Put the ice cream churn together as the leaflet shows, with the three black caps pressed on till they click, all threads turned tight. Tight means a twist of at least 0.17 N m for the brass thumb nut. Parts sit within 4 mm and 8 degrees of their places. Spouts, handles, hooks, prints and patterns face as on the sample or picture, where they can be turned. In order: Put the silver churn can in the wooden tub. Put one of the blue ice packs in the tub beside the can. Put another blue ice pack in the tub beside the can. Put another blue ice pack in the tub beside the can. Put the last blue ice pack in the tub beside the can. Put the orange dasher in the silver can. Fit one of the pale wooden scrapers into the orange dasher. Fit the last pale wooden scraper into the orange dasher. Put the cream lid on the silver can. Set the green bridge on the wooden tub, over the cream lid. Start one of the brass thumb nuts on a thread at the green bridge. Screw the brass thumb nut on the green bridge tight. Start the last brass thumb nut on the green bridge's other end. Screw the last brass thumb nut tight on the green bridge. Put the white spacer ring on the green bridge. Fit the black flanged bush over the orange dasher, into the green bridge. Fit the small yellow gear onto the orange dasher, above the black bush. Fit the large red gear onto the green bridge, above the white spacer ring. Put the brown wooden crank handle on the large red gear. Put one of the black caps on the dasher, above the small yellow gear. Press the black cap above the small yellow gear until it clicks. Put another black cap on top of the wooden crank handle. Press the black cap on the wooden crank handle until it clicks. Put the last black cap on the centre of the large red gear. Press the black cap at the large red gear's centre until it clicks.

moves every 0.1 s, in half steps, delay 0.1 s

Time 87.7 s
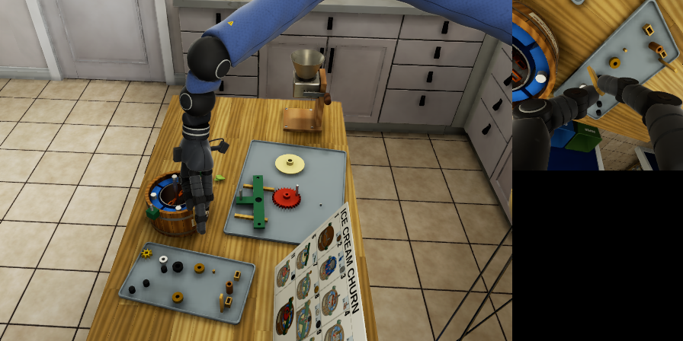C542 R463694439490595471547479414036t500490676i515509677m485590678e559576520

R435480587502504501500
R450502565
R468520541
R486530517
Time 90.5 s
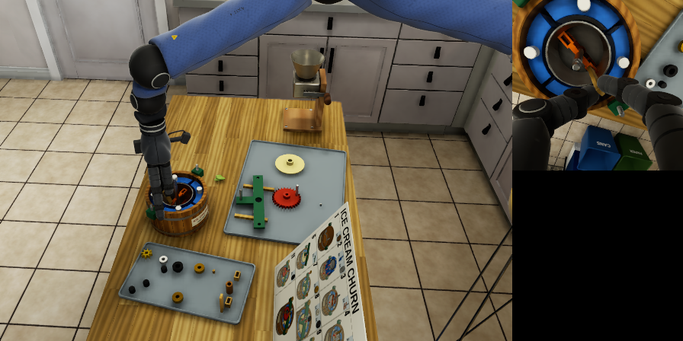C542 R443702458500600491526492404036t500490676i515509677m485590678e543580495

R501500493
R499498492
hold
hold
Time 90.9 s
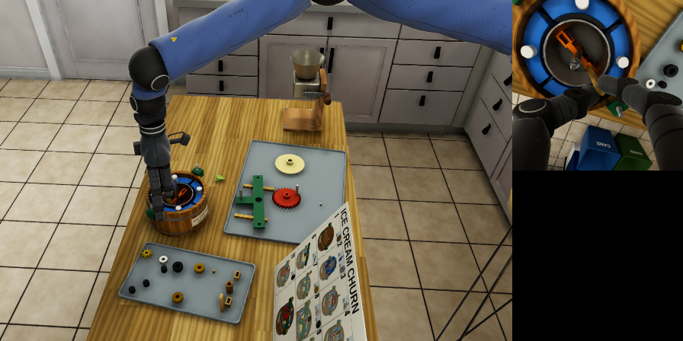C542 R442703457500600491526492404036t500490676i515509677m485590678e543581495

hold
R503496500
R504498501495500503500
R506500505491500505500e514510530
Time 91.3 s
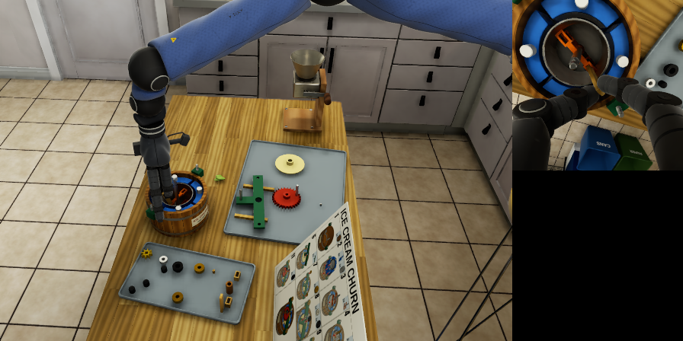C542 R442703457500600492526492404036t500490676i515509677m485590678e543581495

R511502509488500508500e521514544
R509502508487500510500e526516550
R509504508484500510500
R509504508485500508500
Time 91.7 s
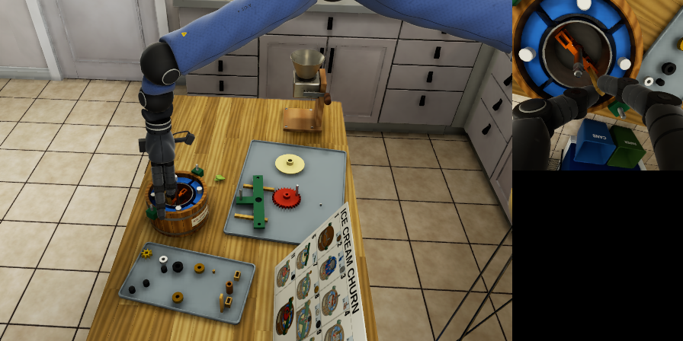C542 R443704459495599484526486405036t500490676i515509677m485590678e548582504

R508504506488500508500
R507506504489500507500
R506508502491500505500
R503508500
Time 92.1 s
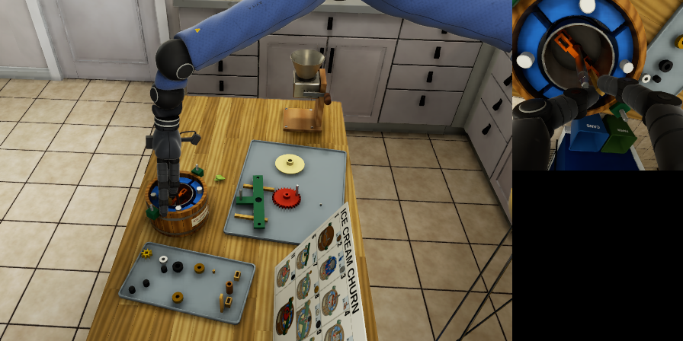C542 R444706460489596475527478406036t500490676i515509677m485590678e553585514

R503508500497500503500
R503508497
R503510497
R503510497
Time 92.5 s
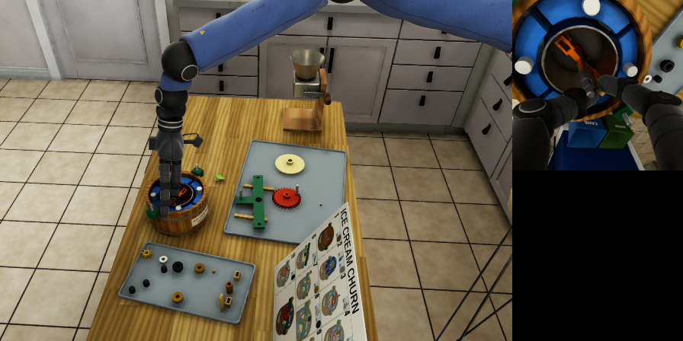C542 R444708461488595472528476407036t500490676i515509677m485590678e555588517

R503510497
R503508497
R503508497
R503508497
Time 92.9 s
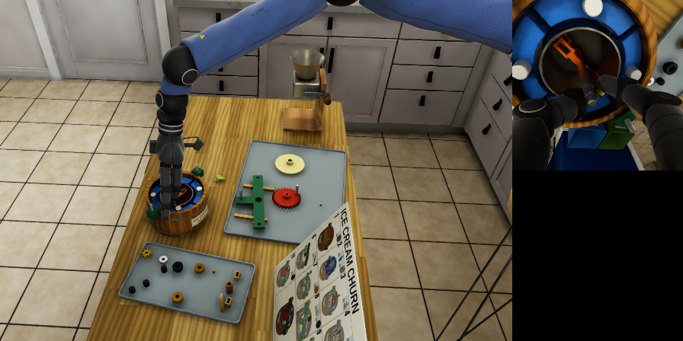C542 R445711460488595472528476407036t500490676i515509677m485590678e555590516

R503508497
R501508498
R501508498
R501506498
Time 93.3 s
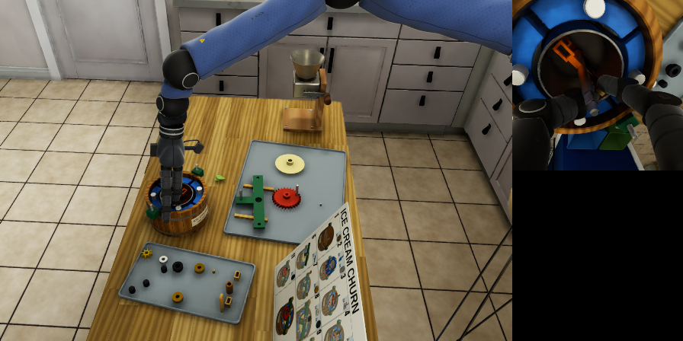C542 R445713460488595472528476407036t500490676i515509677m485590678e554591516

R503502497t500500499i500499500
R503496497i500499499
Rt500499499
Rt500501499i500498499
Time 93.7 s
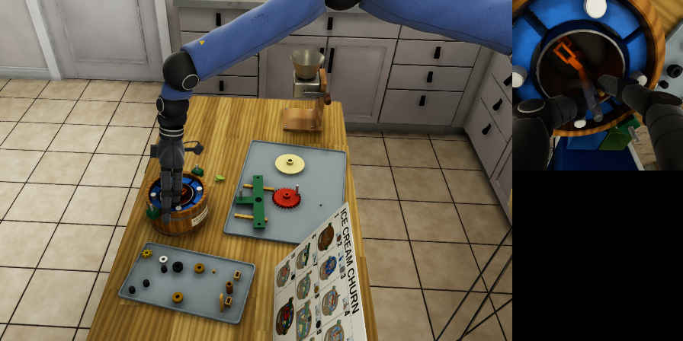C542 R445714460488595472528476407038t500489676i515509677m485590678e554592516

Rt500502500i500497499
Rt500504500i500496499
hold
Rt500493500i500500499
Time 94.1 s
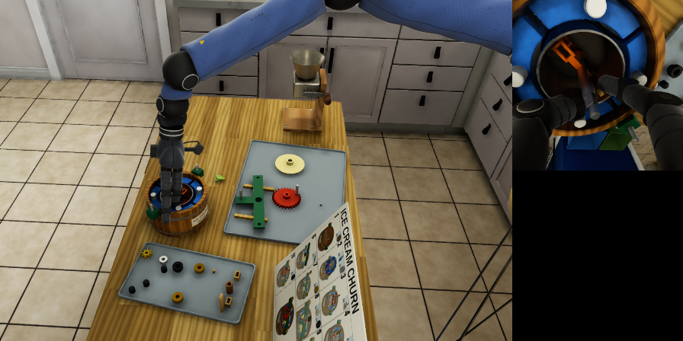C542 R444714460488595472528476407038t500489676i515509677m485590678e554592516

Rt500488498i500500499
Rt500489497
Rt500493498
Rt500501501i500501501
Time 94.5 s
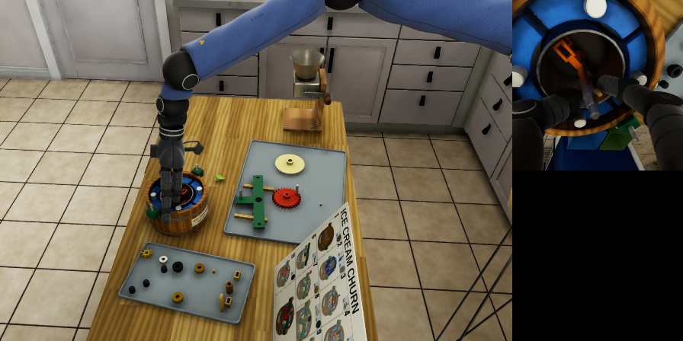C542 R444714460488595472528476407047t500480674i515509676m485590678e554592516

Rt500503502
Ri500501502
Rt500502502i500501502
Rt500501501i500502503
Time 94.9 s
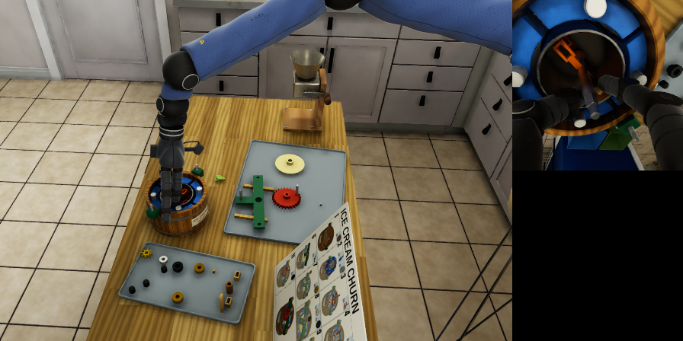C542 R444714460488595472528476407046t500481675i515510677m485590678e554592516

Ri500502502
Rt500501500i500502501
Ri500502500
Ri500502498
Ri500502498
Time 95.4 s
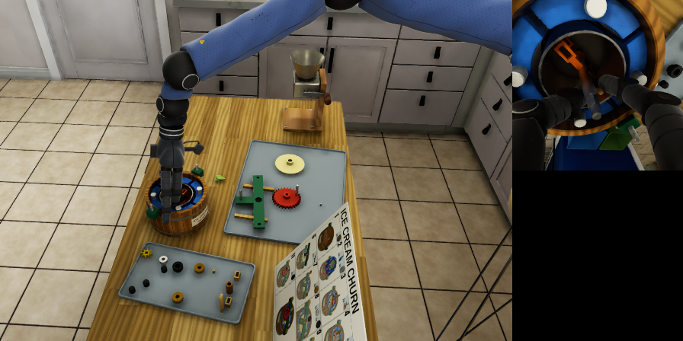C542 R445714460488595472528476407045t500482676i515510679m485590678e554591516

R501494498i500502497
R501478498
R504460498i500500501
R504450498i500499502
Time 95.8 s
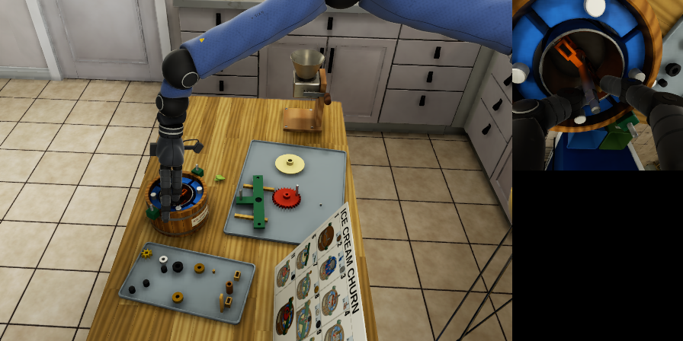C542 R444711460487595472528476407046t500483676i515512676m485590678e554591516

R503452497
R501468496t500499500
R501486496
hold
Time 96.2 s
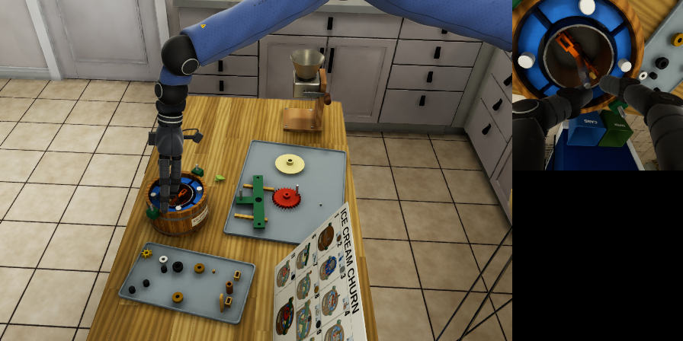C542 R445704460487595472528476407046t500482676i515511678m485590678e556586517

hold
Rt500498500i500508500
hold
hold
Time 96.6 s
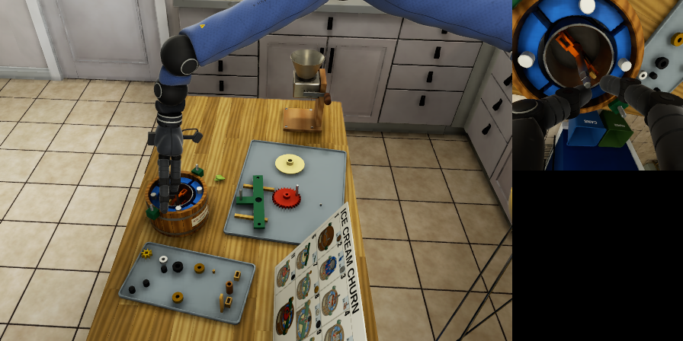C542 R445704460488595472528476407048t500481677i515514678m485590678e556586517

hold
hold
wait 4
R502484488
R502474473500498500500
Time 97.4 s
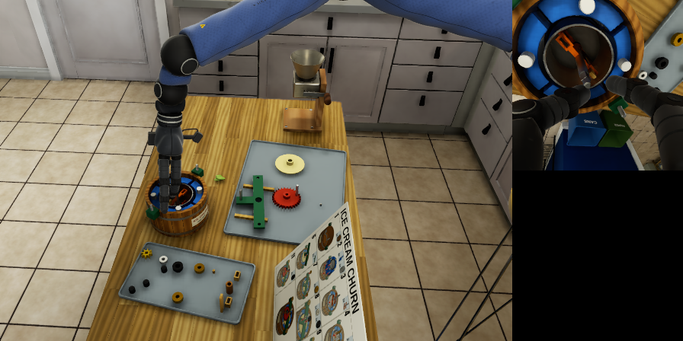C542 R445704460488595472528476407052t500480677i515519678m485590678e556586517

R509472442500494500500
R521480413500490500500e480490470
R535490391502482501500
R547496382503476503500
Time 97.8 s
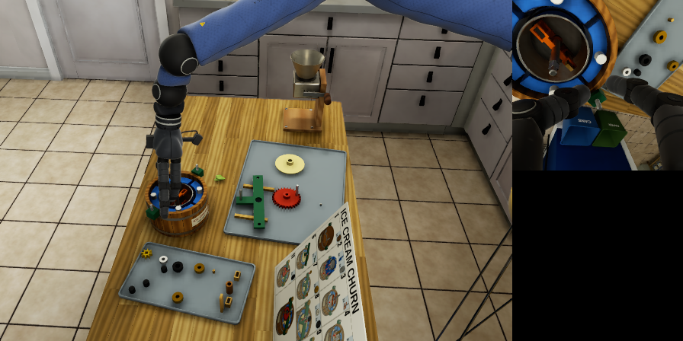C542 R446699450489595471532476408052t500480677i515519678m485590678e554583515

R558504381502472501500
R564506384502472501500e480496468
R568510388500472500500
R571510387499472502500
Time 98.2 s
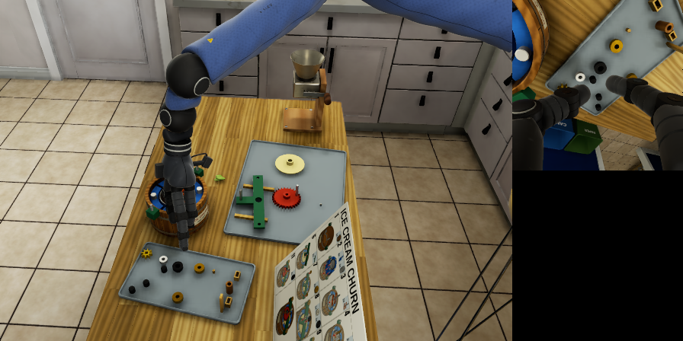C542 R457700426492596471549479415052t500480677i515519678m485590678e550581509

R573514391499472502500
R574516393500472503500
R567520402500478500500e477508459
R557522417500486500500
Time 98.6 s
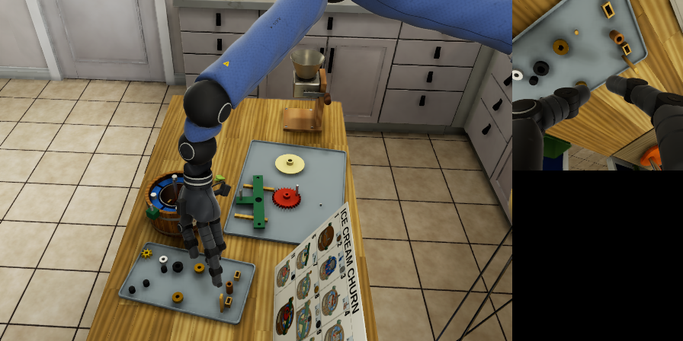C542 R473704403497596471565480427052t500480677i515519678m485590678e546582502

R538526443
R523526467
R510516488
hold
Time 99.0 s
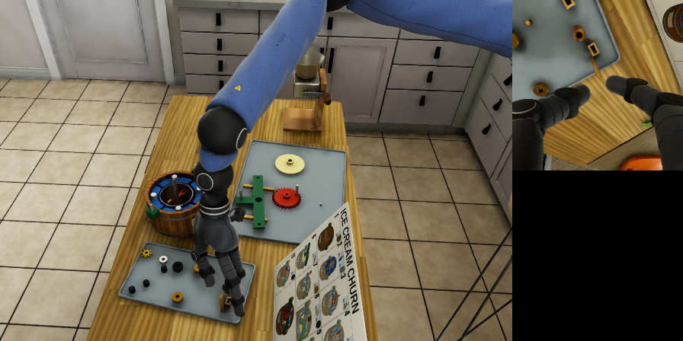C542 R481709390498596471570480431052t500480677i515519678m485590678e543585496

hold
hold
R505506494500496500500
R506518492
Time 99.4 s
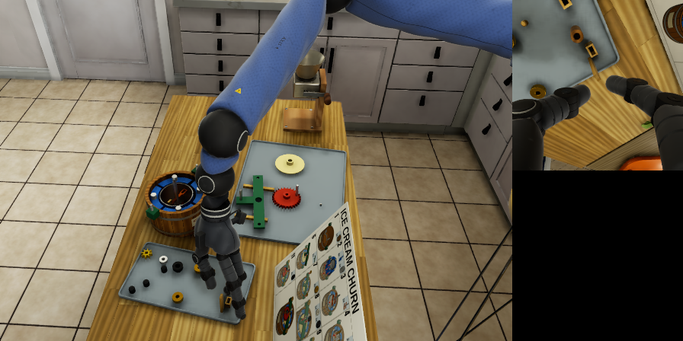C542 R481710390498596470570480431052t500480677i515519678m485590678e543586496

R505528494500496500500
R501532498
R503526500
R503516500
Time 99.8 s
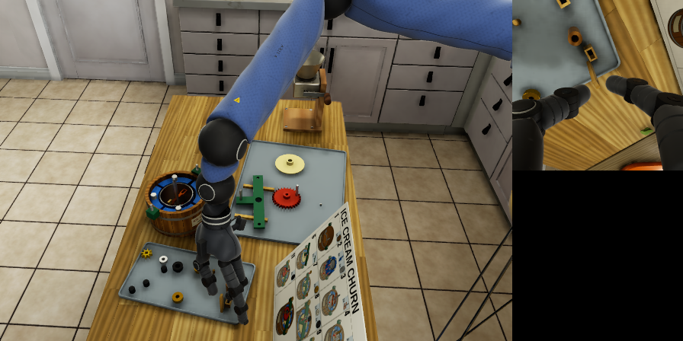C542 R482716389499595470572480433052t500480677i515519678m485590678e542589495

hold
hold
hold
Rt500510499i500489499
